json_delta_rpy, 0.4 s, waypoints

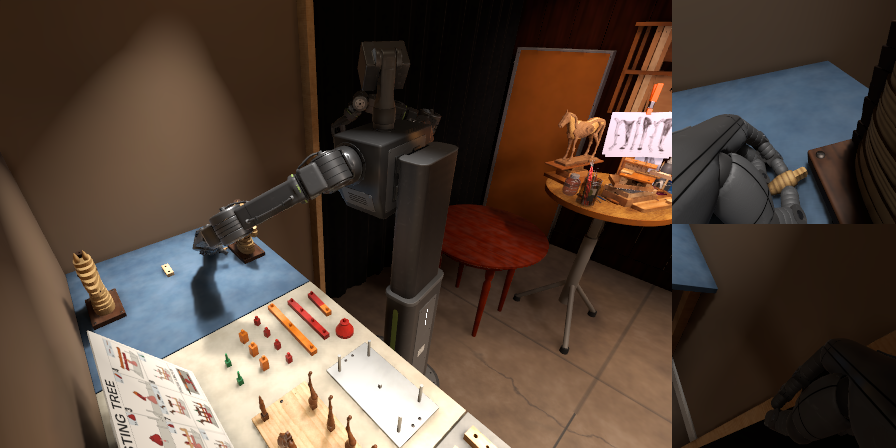R 502 -300 320, 0 0 -100, 92 39 0, 0, tips 13 32 104, 14 47 105, 5 36 62, -8 34 55, -18 33 50. L 578 308 -1, -2 -53 -84, -100 3 0, 4, tips 15 -26 90, 15 -48 92, 5 -37 57, -8 -35 51, -18 -34 46. Base. Camera -530 841 789, 59 -63 -51, -74 -67 -2

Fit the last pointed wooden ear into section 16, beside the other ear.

{"right": {"position": {"x": -0.2, "y": 0.0, "z": 0.2}, "thumb": {"thumb_x": 0.1, "thumb_y": -0.3, "thumb_z": 0.5}, "index": {"index_x": 0.0, "index_y": -0.1, "index_z": 0.0}, "middle": {"middle_x": 0.0, "middle_y": 0.2, "middle_z": -0.1}, "ring": {"ring_x": 0.0, "ring_y": 0.0, "ring_z": 0.1}, "little": {"little_x": 0.1, "little_y": 0.0, "little_z": 0.1}}, "left": {"position": {"x": 0.5, "y": -0.6, "z": 22.3}, "grip": 0.01, "thumb": {"thumb_x": 0.0, "thumb_y": -3.0, "thumb_z": -1.0}, "index": {"index_x": 0.0, "index_y": 3.0, "index_z": -1.0}, "middle": {"middle_x": 0.0, "middle_y": 0.0, "middle_z": 0.3}, "ring": {"ring_x": -0.1, "ring_y": 0.1, "ring_z": 0.0}, "little": {"little_x": 0.2, "little_y": 0.0, "little_z": -0.4}}}
